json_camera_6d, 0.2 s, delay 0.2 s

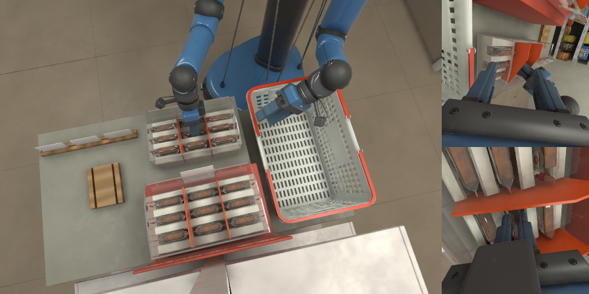R -89 -58 1033, 7 60 80, 18 78 -60, 13. L 133 -86 897, -73 45 51, -62 -11 -78, 56. Base. Camera 1210, 0 -27 -96
{"right": {"position": [-0.089, -0.058, 1.033], "rotation": [0.981, -0.188, 0.053, 0.182, 0.780, -0.598], "gripper": 0.013}, "left": {"position": [0.133, -0.086, 0.897], "rotation": [0.293, 0.885, -0.363, -0.618, -0.115, -0.778], "gripper": 0.056}, "base": [0.000, 0.000, 0.000]}

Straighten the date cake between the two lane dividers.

{"right": {"position": [-0.090, -0.059, 1.029], "rotation": [0.981, -0.190, 0.047, 0.182, 0.796, -0.577], "gripper": 0.012}, "left": {"position": [0.133, -0.085, 0.897], "rotation": [0.293, 0.885, -0.363, -0.618, -0.115, -0.777], "gripper": 0.056}, "base": [0.000, 0.000, 0.000]}
